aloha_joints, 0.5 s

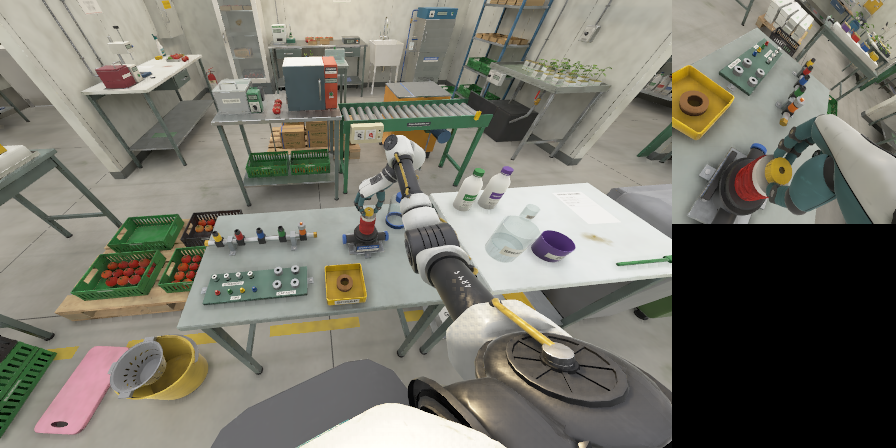R joints 51 26 57 55 -105 -76, 560 -357 151, 0 1 -100, 29 96 0, 28, tips 15 23 125, 24 66 126, 6 66 126, -10 41 66, -21 39 59. Torso joints 462. Base. Head -22 46. Camera 67 -35 685, 64 -26 -72, -38 -93 0
[0.889, 0.451, 0.989, 0.968, -1.826, -1.330, 0.29, 0.015, 0.023, 0.125, 0.024, 0.066, 0.126, 0.006, 0.066, 0.126, -0.010, 0.041, 0.066, -0.021, 0.039, 0.059, 0.462, 0.000, 0.000, 0.000, -0.385, 0.804]

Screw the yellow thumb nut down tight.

[0.593, 0.503, 1.454, 0.873, -1.543, -0.603, 0.09, 0.018, 0.048, 0.118, 0.022, 0.056, 0.123, 0.006, 0.054, 0.121, -0.010, 0.041, 0.062, -0.020, 0.039, 0.055, 0.462, 0.000, 0.000, 0.000, -0.384, 0.804]
